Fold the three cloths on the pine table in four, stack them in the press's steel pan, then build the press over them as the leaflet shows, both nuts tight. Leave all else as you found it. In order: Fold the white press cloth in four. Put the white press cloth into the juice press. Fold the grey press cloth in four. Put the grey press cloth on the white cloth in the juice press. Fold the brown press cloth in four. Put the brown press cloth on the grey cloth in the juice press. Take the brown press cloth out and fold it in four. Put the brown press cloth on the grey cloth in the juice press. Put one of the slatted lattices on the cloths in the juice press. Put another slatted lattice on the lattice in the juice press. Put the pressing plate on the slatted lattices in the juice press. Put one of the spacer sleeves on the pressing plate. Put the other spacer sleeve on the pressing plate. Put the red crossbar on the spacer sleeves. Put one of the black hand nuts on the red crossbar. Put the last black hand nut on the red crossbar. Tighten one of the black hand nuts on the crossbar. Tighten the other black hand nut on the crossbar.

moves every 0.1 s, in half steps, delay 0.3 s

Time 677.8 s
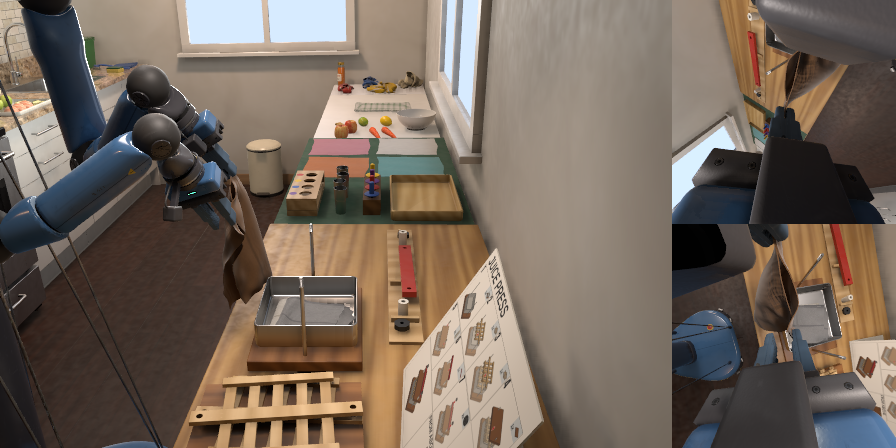C523 R444610512531584545595470490024e356596469 L445594537551581530414550511002e366594562

hold
hold
hold
hold
hold
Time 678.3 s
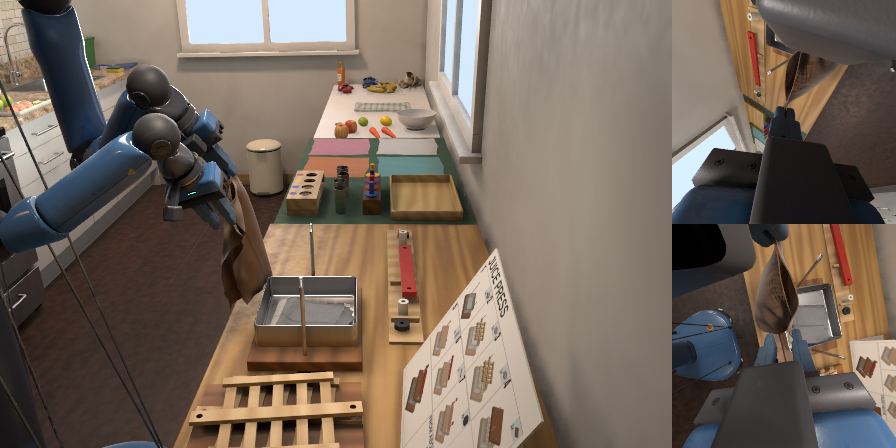C523 R444610512531584545595470490024e356596469 L445594537551581530414550511002e366594562

hold
hold
hold
hold
hold
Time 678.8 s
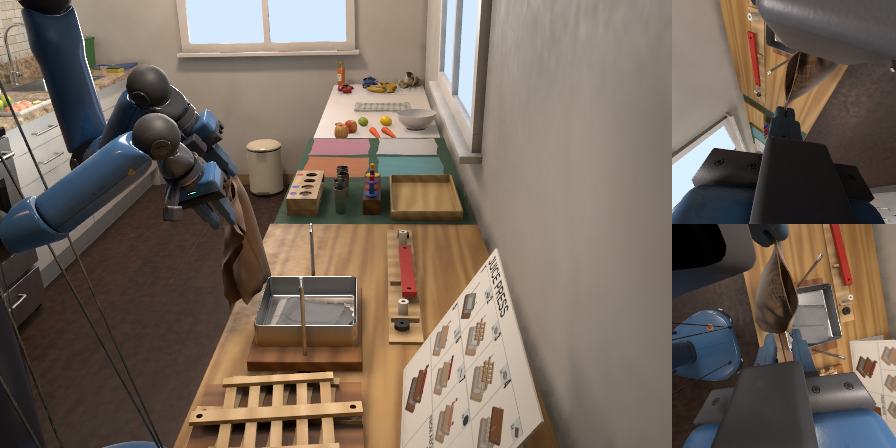C523 R444610512531584545595470490024e356596469 L445594537551581530414550511002e366594562

hold
hold
hold
hold
hold
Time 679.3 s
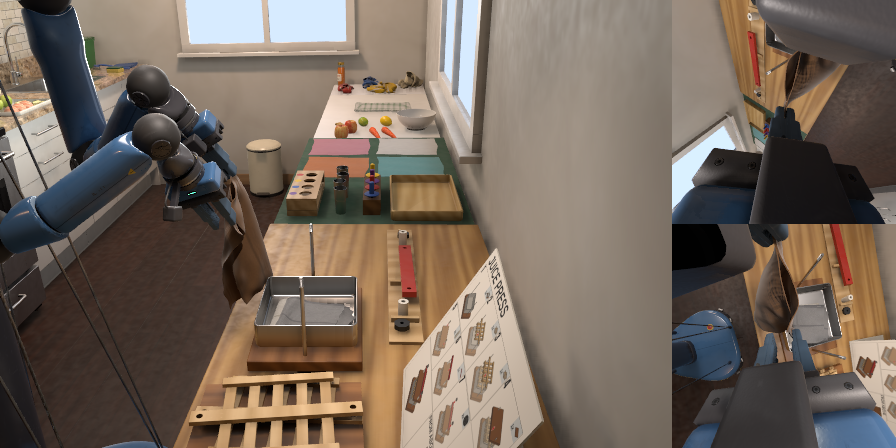C523 R444610512531584545595470490024e356596469 L445594537551581530414550511002e366594562

hold
hold
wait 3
R500500492504498501503
R502498484510496502505
R502498479515494505500
